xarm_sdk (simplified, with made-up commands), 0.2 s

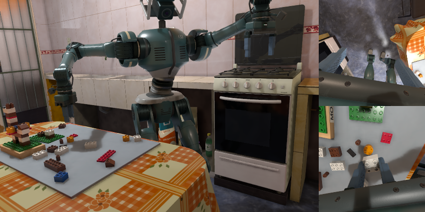R 103 -536 122, 1 0 -100, -84 54 -1, 30. L 515 213 373, 0 0 -100, 0 -100 0, 110. Base. Camera 1267 -522 411, -91 35 -23, 37 93 -6
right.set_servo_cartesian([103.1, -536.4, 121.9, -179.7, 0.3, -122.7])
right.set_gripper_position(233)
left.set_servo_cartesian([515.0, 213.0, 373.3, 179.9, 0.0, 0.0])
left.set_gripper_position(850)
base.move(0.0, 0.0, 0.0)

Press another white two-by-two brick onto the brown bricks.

right.set_servo_cartesian([65.6, -573.8, 116.9, -179.7, 0.3, -127.7])
right.set_gripper_position(0)
left.set_servo_cartesian([514.9, 212.9, 373.5, 179.9, 0.0, 0.0])
